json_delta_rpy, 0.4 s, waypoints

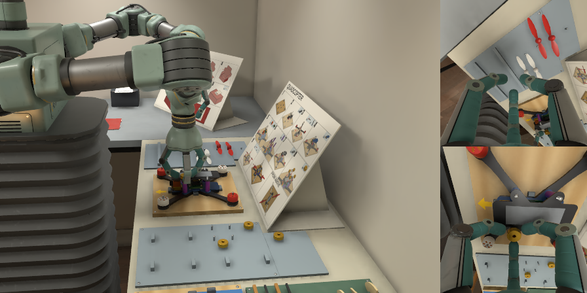R 409 -28 58, 0 0 -100, 90 -43 0, 30, tips 0 -23 133, 20 11 133, -19 12 133. L 448 304 130, 0 0 -100, 100 -5 0, 25, tips 0 21 147, 18 -10 147, -18 -10 146. Base. Camera 364 -1097 572, 12 92 -37, 99 -12 2

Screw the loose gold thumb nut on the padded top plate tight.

{"right": {"position": {"x": 0.0, "y": 0.2, "z": -0.1}, "rotation": {"roll": 0.0, "pitch": 0.0, "yaw": 63.8}, "thumb": {"thumb_x": 0.0, "thumb_y": 0.5, "thumb_z": -0.7}, "index": {"index_x": -0.1, "index_y": -0.1, "index_z": 0.1}, "middle": {"middle_x": -0.2, "middle_y": 0.2, "middle_z": 0.1}}, "left": {"position": {"x": 0.0, "y": -0.5, "z": 0.3}, "rotation": {"roll": -0.3, "pitch": 0.3, "yaw": 0.0}, "thumb": {"thumb_x": 0.0, "thumb_y": -0.3, "thumb_z": -0.2}, "index": {"index_x": 0.4, "index_y": 0.3, "index_z": -0.7}, "middle": {"middle_x": -0.2, "middle_y": 0.0, "middle_z": 0.0}}, "base": {"forward": -0.3, "left": -0.1, "turn_left": 0.0}}
